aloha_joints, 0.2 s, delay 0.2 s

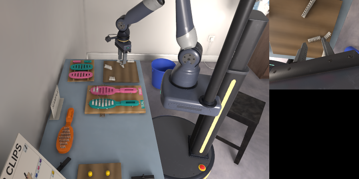R joints 10 27 105 0 48 -49, 424 -64 53, 0 0 -100, 63 -78 0, 43. Torso joints 432. Base. Camera 237 1003 717, 7 -77 -63, -99 -15 8
[0.174, 0.476, 1.831, -0.005, 0.833, -0.852, 0.39, 0.432, 0.000, 0.000, 0.000]

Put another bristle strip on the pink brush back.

[0.175, 0.515, 1.847, -0.006, 0.779, -0.853, 0.39, 0.432, 0.000, 0.000, 0.000]
